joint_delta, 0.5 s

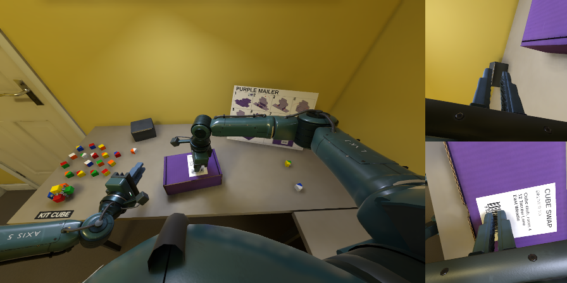R joints 75 24 -91 92 78 -74 -22, 462 -29 100, 3 16 -99, 100 1 3, 7. L joints 73 56 -124 125 -44 -65 32, 465 171 152, 94 -28 -17, -17 0 -99, 14. Torso joints 422. Base. Head -13 43. Camera 110 -18 574, 71 -16 -69, -22 -98 0

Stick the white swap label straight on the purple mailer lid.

R483496493486487515492502 L500499500498501502501500 B500500500
